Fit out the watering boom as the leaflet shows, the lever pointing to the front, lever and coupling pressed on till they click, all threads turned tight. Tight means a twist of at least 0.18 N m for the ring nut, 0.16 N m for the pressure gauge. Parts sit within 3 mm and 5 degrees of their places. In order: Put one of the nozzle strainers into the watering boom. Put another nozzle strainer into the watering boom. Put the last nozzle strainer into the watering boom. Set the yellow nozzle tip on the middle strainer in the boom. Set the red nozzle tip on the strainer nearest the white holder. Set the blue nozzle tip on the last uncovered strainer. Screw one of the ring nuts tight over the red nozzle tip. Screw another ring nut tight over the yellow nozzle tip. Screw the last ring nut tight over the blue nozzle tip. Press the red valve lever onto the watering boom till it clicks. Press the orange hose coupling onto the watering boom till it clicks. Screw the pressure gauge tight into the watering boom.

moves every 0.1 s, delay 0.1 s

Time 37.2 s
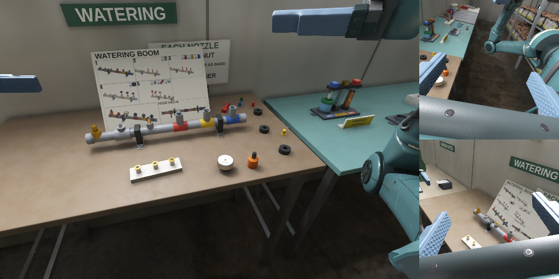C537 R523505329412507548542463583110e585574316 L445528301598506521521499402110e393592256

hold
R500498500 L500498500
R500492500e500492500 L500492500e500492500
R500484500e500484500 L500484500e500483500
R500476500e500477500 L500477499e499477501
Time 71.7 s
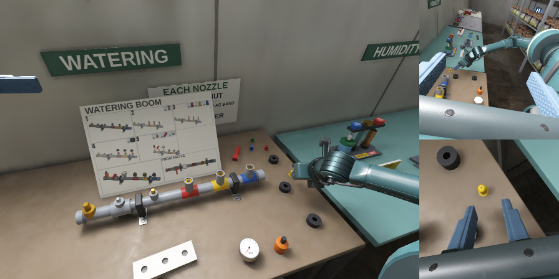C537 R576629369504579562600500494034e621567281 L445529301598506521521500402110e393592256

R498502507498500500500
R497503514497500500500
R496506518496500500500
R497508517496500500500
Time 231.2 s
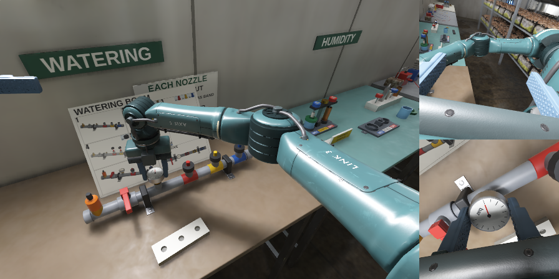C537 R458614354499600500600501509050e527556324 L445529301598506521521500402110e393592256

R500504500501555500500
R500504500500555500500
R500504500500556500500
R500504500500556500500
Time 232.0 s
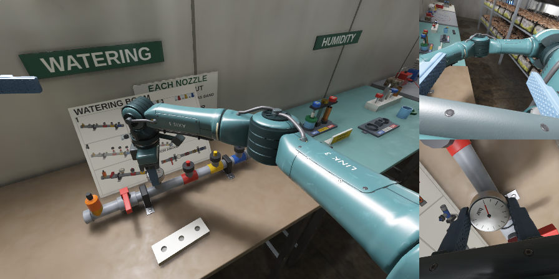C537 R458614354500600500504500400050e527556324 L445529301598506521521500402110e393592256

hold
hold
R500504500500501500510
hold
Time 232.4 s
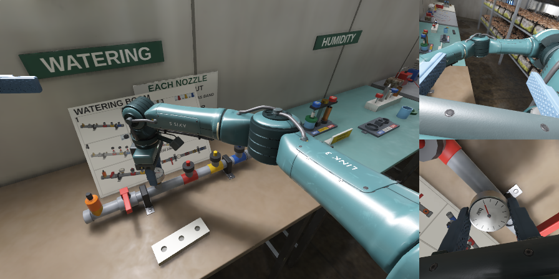C537 R458615353500600500498500400051e527557324 L445529301598506521521500402110e393592256

hold
hold
R500500500501496500500
R500500500500476500500
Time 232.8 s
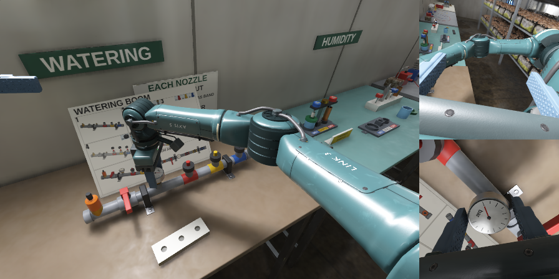C537 R459615353500600500498500400060e527557324 L445529301598506521521499402110e393592256

R499499501500456500500
R500499501500445500500
R500499500500442500500
R500500500500442499500
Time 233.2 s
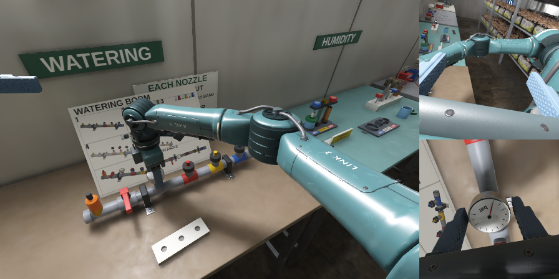C537 R458615353500600500557501418060e527556324 L445529301598506521521500402110e393592256

R500500500500442499500
R500500500499442500500
R500499500499442500500
R500500500500443500500
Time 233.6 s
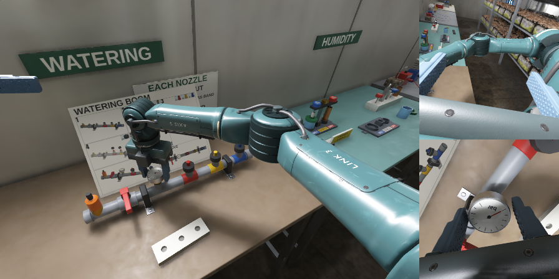C537 R458615353499600500599501487060e528555324 L445529301598506521521499402110e393592256

R500500500500442500500
R500500500500442499500
R500500500500442499500
R500500499499442500500
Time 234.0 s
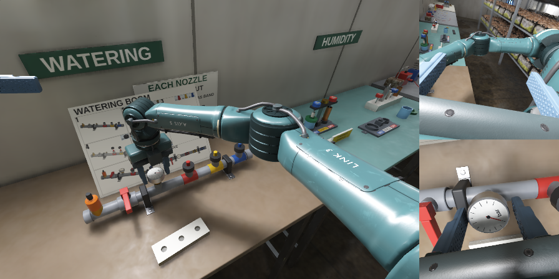C537 R458615353500600500576500565060e527555324 L445529301598506521521499402110e393592256

R500499500499442500500
R500499501500442500500
R500500500500442500500
R500500500500442499500
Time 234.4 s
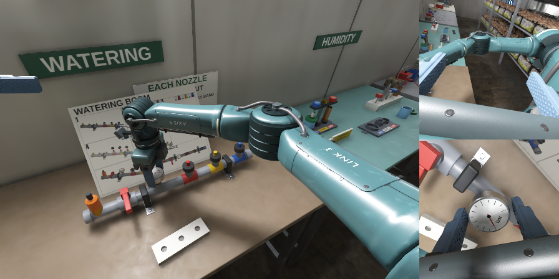C537 R458615353500600500503500600060e527554324 L445529301598506521521499402110e393592256

R500500500500442499500
R500499500499442500500
R500499500499442500500
R500499500499442500500
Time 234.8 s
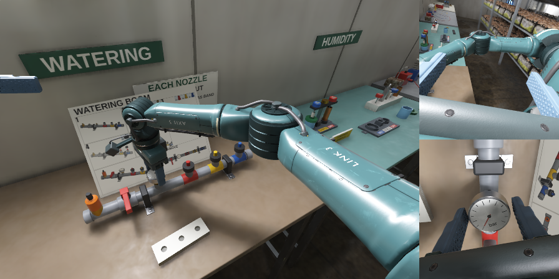C537 R458615353500600500421500561060e527553324 L445529301598506521521499402110e393592256

R500500500500443499500
R500500500500443499500
R500500500500446500500
R500500500499465500500
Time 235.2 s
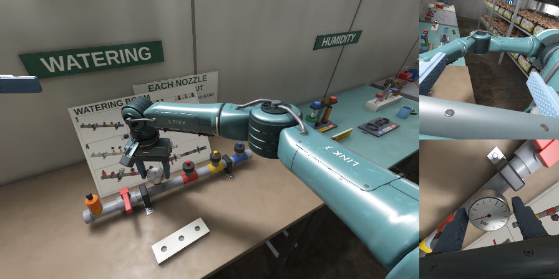C537 R458615353500600500400500493060e527553324 L445529301598506521521499402110e393592256

hold
R500500500500498500500
hold
hold
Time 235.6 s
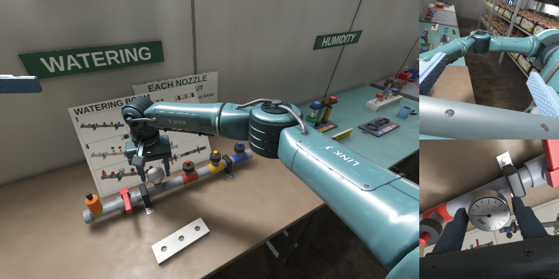C537 R458615353500600500404500472060e527553325 L445529301598506521521499402110e393592256

R500500500500500500486
hold
hold
hold
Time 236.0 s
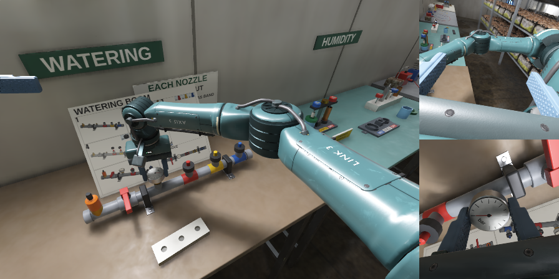C537 R458615353500600500404500472050e527553325 L445529301598506521521499402110e393592256

R500500500500504500500
R500500500500523500496
R500500500500544500500
R500500500500556500500
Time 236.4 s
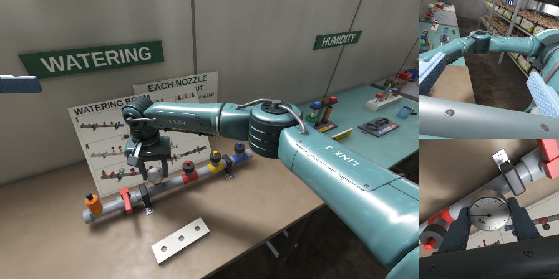C537 R458615353500600500400500494049e527553324 L445529301598506521521499402110e393592256

R500500500501558500500
R500500500501558500500
R500500500501558500500
R500500500501558500500
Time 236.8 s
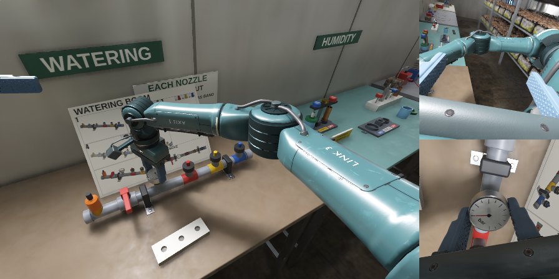C537 R458615353500600499436501577049e527553324 L445529301598506521521499402110e393592256

R500500500501558501500
R500500500501558501500
R500500500501558500500
R500500500501558500500
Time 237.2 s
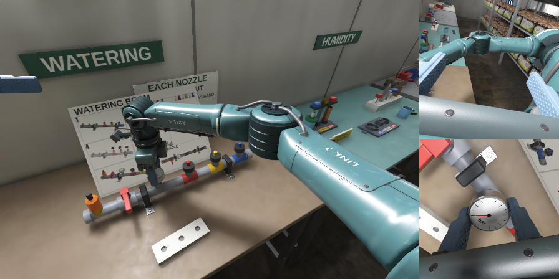C537 R458615353500600499503501600049e527553324 L445529301598506521521499402110e393592256

R500500500501558500500
R500500500502558500500
R500500500502558500500
R500500501501558500500
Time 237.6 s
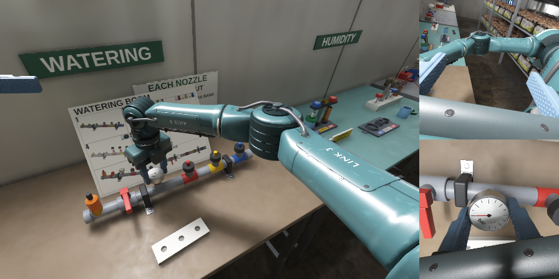C537 R458615353499600499577501564049e527554324 L445529301598506521521499402110e393592256

R500500501501557500500
R500500501501558500500
R500500501501558500500
R500500501501558500500
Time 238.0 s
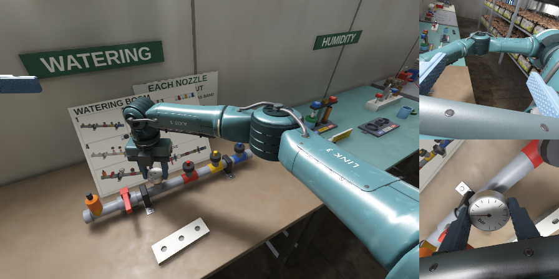C537 R458615353499600500599501487049e528554325 L445529301598506521521499402110e393592256

R500500501501558500500
R500500501501558500500
R500500501501558500500
R500500500501558500500
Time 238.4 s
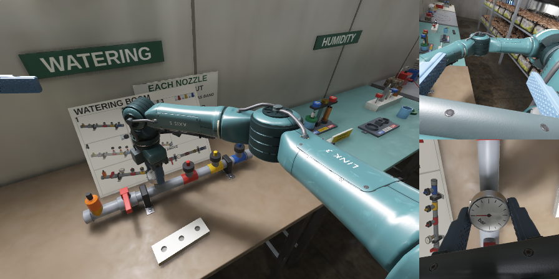C537 R458615353500600500557500418049e527555324 L445529301598506521521499402110e393592256

R500500500501554500500
R500500500501535500500
R500500500501514500500
hold
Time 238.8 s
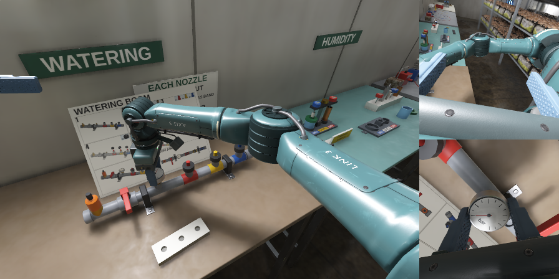C537 R458615353500600500498500400049e527556324 L445529301598506521521499402110e393592256

hold
R500500500501500500511
hold
hold
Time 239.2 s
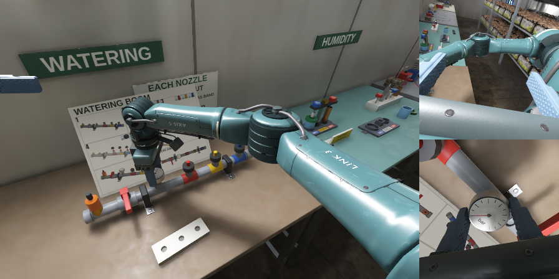C537 R458615353500600500497500400060e527556324 L445529301598506521521499402110e393592256

hold
R500500501500496500500
R500500500500476500500
R500500500500455500500
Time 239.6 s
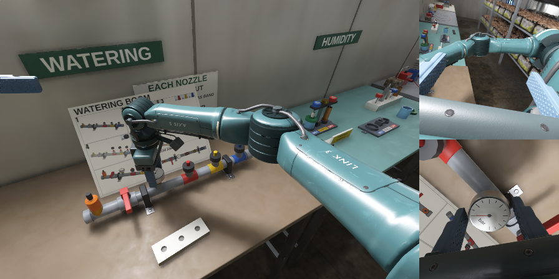C537 R458615353500600501511501401060e527555324 L445529301598506521521499402110e393592256

R500500500500445499500
R500500500499443499500
R500500500499442499500
R500500500500442500500
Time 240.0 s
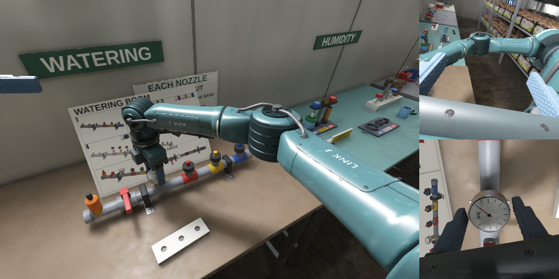C537 R458615353500600500573500431060e527555324 L445529301598506521521499402110e393592256

R500500500500442500500
R500500500500442500500
R500500500499443500500
R500500500499443500500
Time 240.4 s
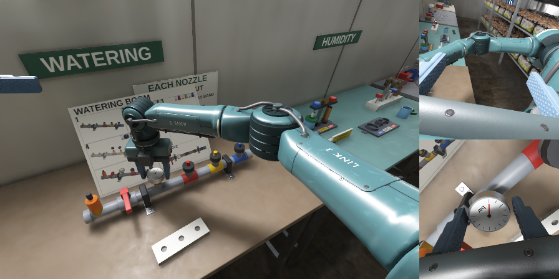C537 R458615353499600500598501518060e527554325 L445529301598506521521499402110e393592256

R500500500500442500500
R500500500500442500500
R500500500500442499500
R500500500500442499500
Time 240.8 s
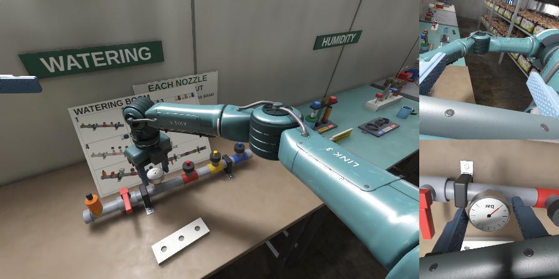C537 R458615353500600500552500585060e527554324 L445529301598506521521499402110e393592256

R500500500500443500500
R500500500499442500500
R500500500499442500500
R500500500500442499500
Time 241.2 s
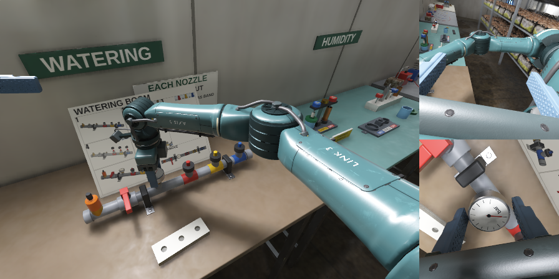C537 R458615353500600499482501598060e527553324 L445529301598506521521499402110e393592256

R501500500500442500500
R500500500499442500500
R500500500499443499500
R500500500500443499500
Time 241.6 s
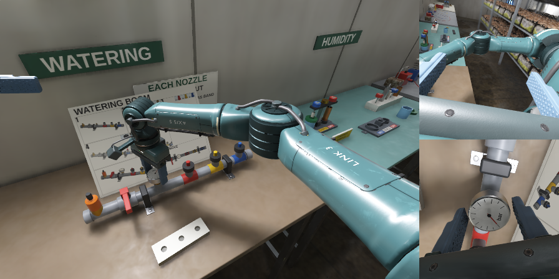C537 R458615353500600499415500553060e527553324 L445529301598506521521499402110e393592256

R500500500500442500500
R501500501500445500500
R500500500500465500500
R500500500
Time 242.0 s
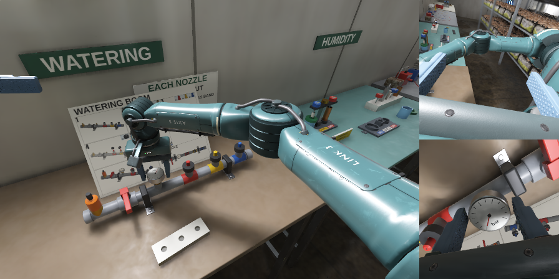C537 R458615353500600500403500474060e527552325 L445529301598506521521499402110e393592256

hold
hold
R500500500500500500486
hold
hold
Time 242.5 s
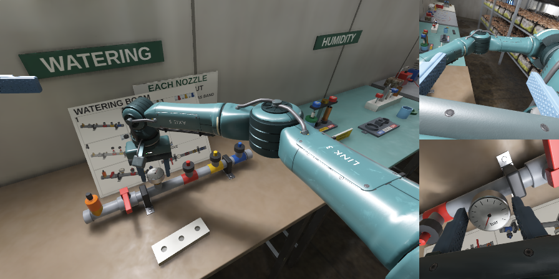C537 R458615353500600500404500472055e527552325 L445529301598506521521499402110e393592256

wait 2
R500500500500500500495
R500500500500512500500
R500500500500535500500
R500500500500551500500
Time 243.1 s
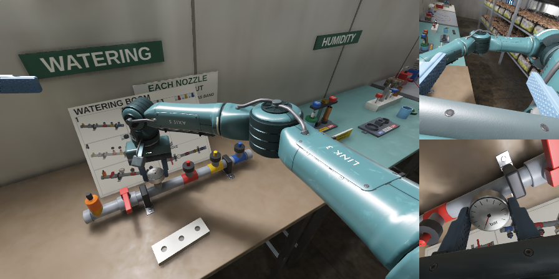C537 R458615353500600500401500485049e527553325 L445529301598506521521499402110e393592256

R500500500500557500500
R500500500500558500500
R500500500500558500500
R500500500501558501500
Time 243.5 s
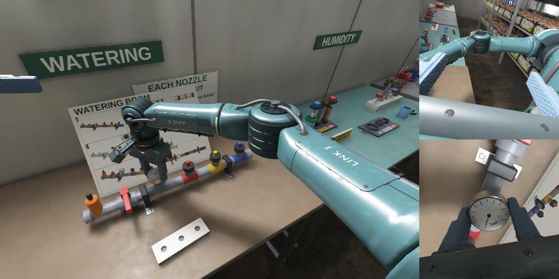C537 R458615353500600500415501553049e527553324 L445529301598506521521499402110e393592256

R500500500501557501500
R500500500501558500500
R500500500501558500500
R500500500501558500500
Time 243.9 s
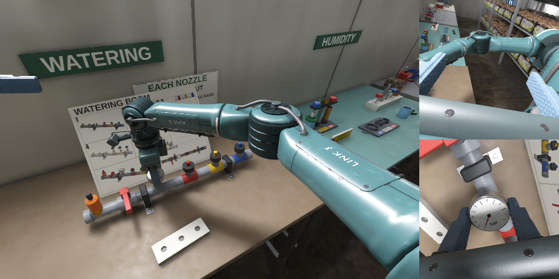C537 R458615353500600499493501600049e527553324 L445529301598506521521499402110e393592256

R500500500501558500500
R500500500502558500500
R500500500502558500500
R500500500501558500500
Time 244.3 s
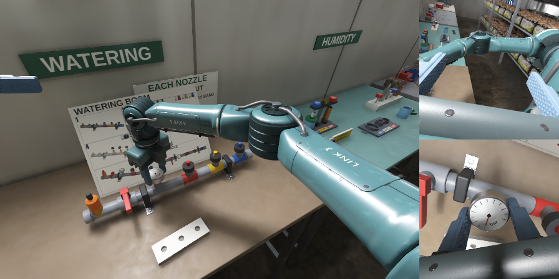C537 R458615353499600499569501572049e528554325 L445529301598506521521499402110e393592256

R500500500501558500500e499505500
R500500500501558500500
R500500500501558500500
R500500500500558500500
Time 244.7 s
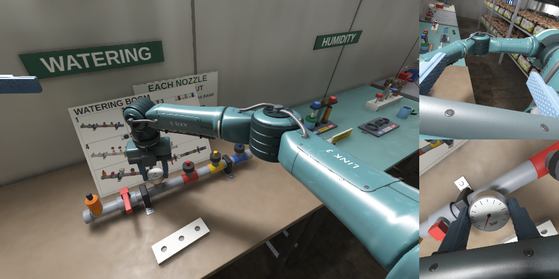C537 R458615353499600500600501507049e528555324 L445529301598506521521499402110e393592256

R500500500500558500500
R500500500500558500500
R500500500501559500500
R500500500501558500500
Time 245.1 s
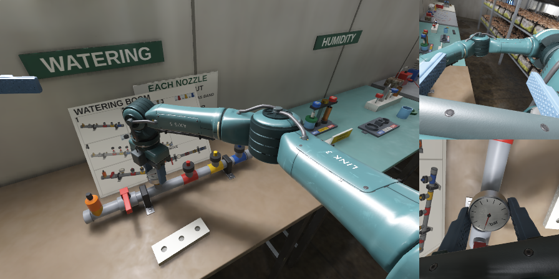C537 R458615353500600500565500424049e527556324 L445529301598506521521499402110e393592256

R500500500501558500500
R500500500501546500500
R500500500501523500500
hold
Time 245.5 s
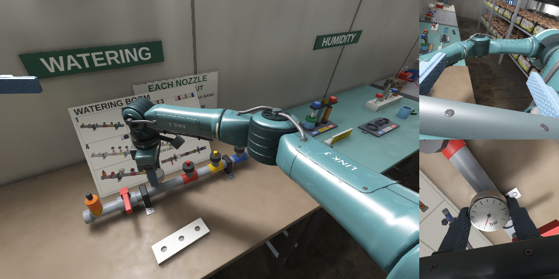C537 R458615353500600500503500400049e527557324 L445529301598506521521499402110e393592256

hold
R500500500501500500510
hold
hold
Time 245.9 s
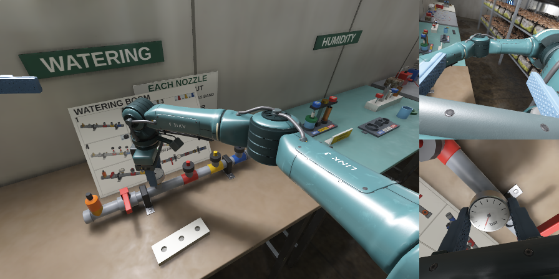C537 R458615353500600500498500400054e527557324 L445529301598506521521499402110e393592256

hold
R500500501500496500500
R500500500500478500500
R500500500500458500500
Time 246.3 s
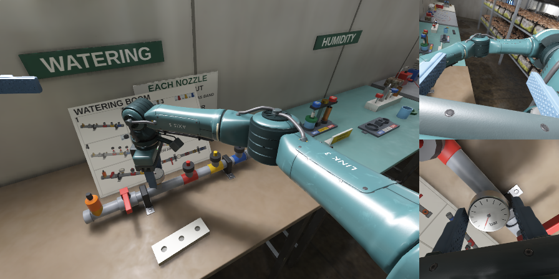C537 R458615353500600500499500400059e527557324 L445529301598506521521499402110e393592256

R500500500500447500500
R500500500499444500500
R500500500500444499500
R500500500500444499500
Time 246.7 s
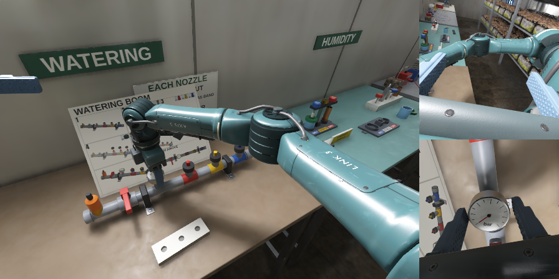C537 R458615353500600500563500422059e528556324 L445529301598506521521499402110e393592256

R500500500500444500500
R500500500499444500500
R500500500499444500500
R500500500500445500500
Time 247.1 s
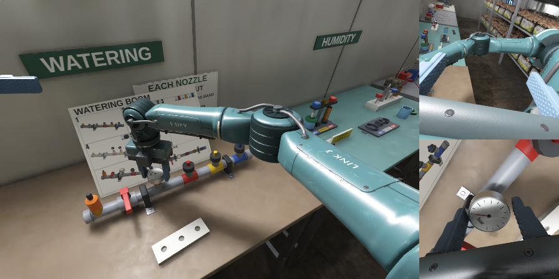C537 R458615353499600500600501492059e528555324 L445529301598506521521499402110e393592256

R500500500500444500500
R500500500500444499500
R500500500500444499500
R500500500500444500500
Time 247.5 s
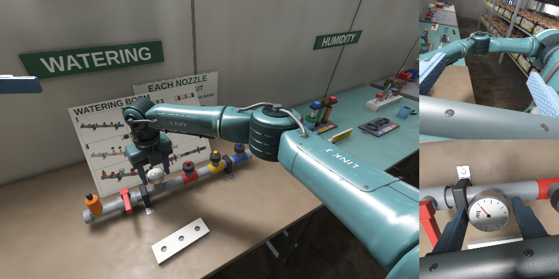C537 R458615353500600500568500574059e527554324 L445529301598506521521499402110e393592256

R500500500499445500500
R500500500499445500500
R500500500500444500500
R500500501500444500500
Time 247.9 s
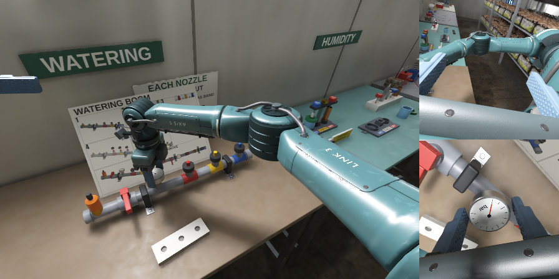C537 R458615353500600499494501600059e527554324 L445529301598506521521499402110e393592256

R500500500500444499500
R500500500500444499500
R500500500499444499500
R500500500499445500500
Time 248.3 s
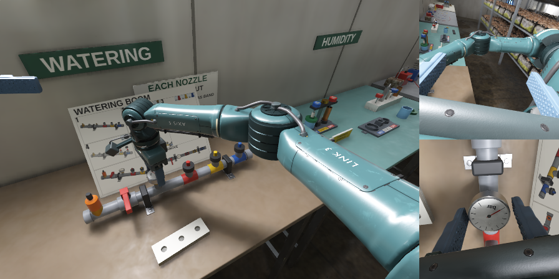C537 R458615353500600500423500564059e527553324 L445529301598506521521499402110e393592256

R500500500499445500500
R501500500500448500500
R500500500500466500500
hold
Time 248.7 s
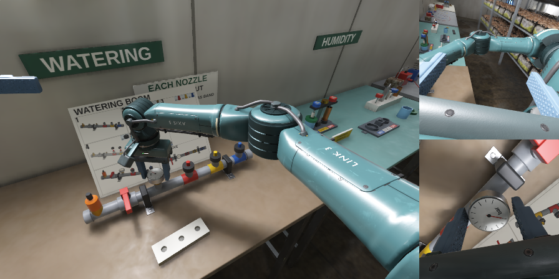C537 R458615353500600500400500502059e527553324 L445529301598506521521499402110e393592256

R500500500
hold
R500500500500500500482
R500500500
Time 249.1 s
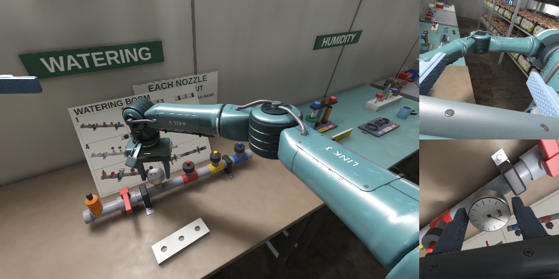C537 R458615353500600500401500490058e527553324 L445529301598506521521499402110e393592256

hold
hold
R500500500500504500500
R500500500500523500500
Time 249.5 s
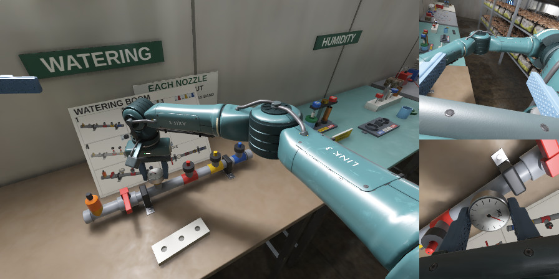C537 R458615353500600500400500490049e527553324 L445529301598506521521499402110e393592256

R500500500500543500490
R500500500500553500500
R500500500501555500500
R500500500501556500500
